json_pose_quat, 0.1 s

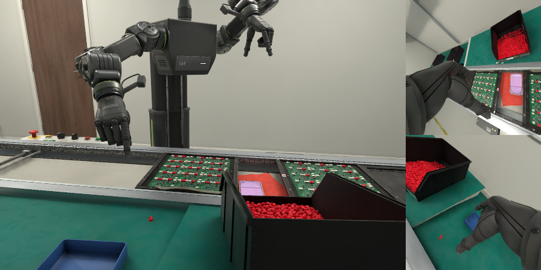R 616 -518 187, 11 16 -98, 92 -38 4, 61, tips 13 -11 103, 13 89 104, 5 37 63, -9 34 56, -18 33 50. L 565 -66 397, 0 0 -100, -100 0 0, 61, tips 13 11 103, 13 -89 104, 5 -37 63, -8 -34 56, -18 -33 50. Camera 1127 -703 364, -77 58 -27, 60 80 1
{"right": {"position": [0.616, -0.518, 0.187], "rotation": [0.035, -0.827, -0.554, -0.090], "gripper": 0.061, "thumb": [0.013, -0.011, 0.103], "index": [0.013, 0.089, 0.104], "middle": [0.005, 0.037, 0.063], "ring": [-0.009, 0.034, 0.056], "little": [-0.018, 0.033, 0.050]}, "left": {"position": [0.565, -0.066, 0.397], "rotation": [0.000, -0.708, 0.707, 0.001], "gripper": 0.061, "thumb": [0.013, 0.011, 0.103], "index": [0.013, -0.089, 0.104], "middle": [0.005, -0.037, 0.063], "ring": [-0.008, -0.034, 0.056], "little": [-0.018, -0.033, 0.050]}}

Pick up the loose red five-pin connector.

{"right": {"position": [0.627, -0.496, 0.177], "rotation": [0.058, -0.823, -0.559, -0.085], "thumb": [0.013, -0.010, 0.103], "index": [0.014, 0.089, 0.104], "middle": [0.005, 0.036, 0.063], "ring": [-0.009, 0.033, 0.056]}, "left": {"gripper": 0.060, "thumb": [0.013, 0.010, 0.103], "middle": [0.005, -0.037, 0.062], "ring": [-0.009, -0.034, 0.055]}}
